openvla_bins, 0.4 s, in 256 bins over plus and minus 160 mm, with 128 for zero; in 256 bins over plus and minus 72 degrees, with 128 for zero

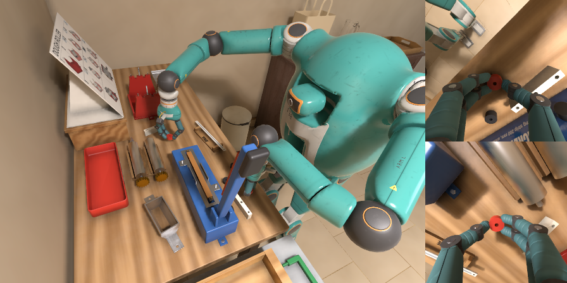R -171 -26 912, -10 74 66, -96 -25 13, 17, tips 0 -19 145, 12 16 147, -12 15 146. L 124 163 778, -7 74 67, -37 60 -71, 15, tips 0 17 144, 12 -17 146, -12 -14 146. Base. Camera 654, 7 -74 -67

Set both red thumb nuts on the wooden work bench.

126 141 140 128 134 131 3 128 128 128 128 128 128 128 128 128 128 128 128 128 128 128 1 128 128 128 128 128 128 128 128 128 128 128 128
